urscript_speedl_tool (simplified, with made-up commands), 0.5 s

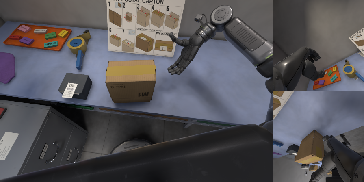R 132 411 407, -97 9 -23, 14 96 -24, 96, tips 15 -36 106, 21 130 107, 4 130 108, -13 131 104, -31 125 83. L -462 225 428, 2 82 57, -4 57 -82, 44, tips 15 -17 124, 21 -76 125, 4 -76 126, -12 -77 121, -28 -79 109. Base. Head -12 60. Camera 1429, 0 87 49, 100 0 0

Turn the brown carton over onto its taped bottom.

right: speedl(in_tool([-0.031, 0.108, 0.037, 0.29, 0.09, 1.43]), a=5)
right: rq_move(0)
right: set_thumb([0.000, 0.000, 0.000])
right: set_index([0.000, 0.000, 0.000])
right: set_middle([0.000, 0.000, 0.000])
right: set_ring([0.000, 0.000, 0.000])
right: set_little([0.000, 0.000, 0.000])
left: speedl(in_tool([0.000, 0.000, 0.000, 0.00, 0.00, 0.00]), a=5)
left: rq_move(138)
left: set_thumb([0.000, 0.000, 0.000])
left: set_index([0.000, 0.000, 0.000])
left: set_middle([0.000, 0.000, 0.000])
left: set_ring([0.000, 0.000, 0.000])
left: set_little([0.000, 0.000, 0.000])
set_base([0.000, 0.000, 0.000])
set_head([0.00, 0.00])
